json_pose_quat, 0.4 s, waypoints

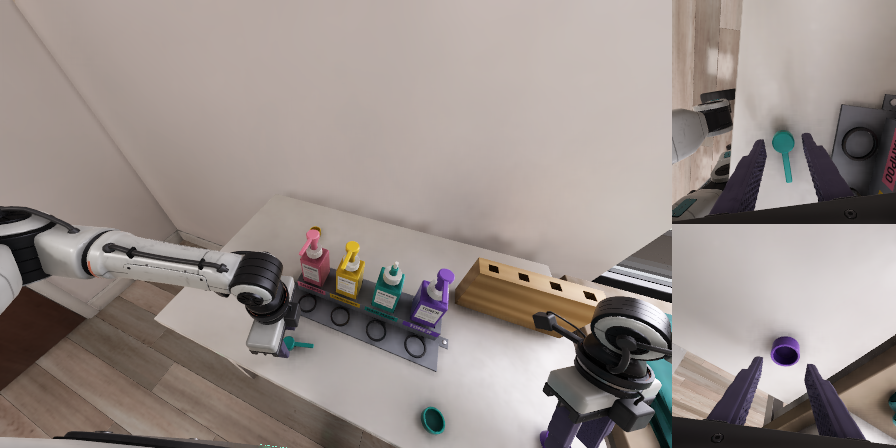R 196 -393 50, -41 -11 -91, 26 -97 0, 54. L 315 136 45, 0 0 -100, 100 -1 0, 46. Base. Camera 151 8 587, 71 7 -70, 10 -100 0
{"right": {"position": [0.196, -0.393, 0.050], "rotation": [0.029, 0.968, 0.128, -0.214], "gripper": 0.054}, "left": {"position": [0.315, 0.136, 0.045], "rotation": [0.003, 0.710, 0.704, 0.000], "gripper": 0.046}, "base": [0.000, 0.000, 0.000]}

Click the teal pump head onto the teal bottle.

{"right": {"position": [0.196, -0.392, 0.050]}, "left": {"position": [0.315, 0.136, 0.021]}}
